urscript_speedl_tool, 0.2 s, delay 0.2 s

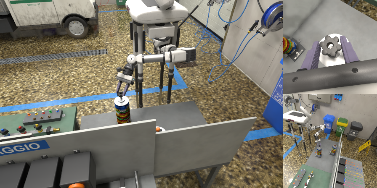R -147 719 862, -34 71 -61, -87 1 50, 42. Base. Camera 1079, -1 65 76, 100 2 0

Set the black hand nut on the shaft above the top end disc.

speedl(in_tool([-0.015, -0.001, 0.017, 0.00, 0.00, -0.02]), a=5)
rq_move(180)
set_base([0.000, 0.000, 0.00])
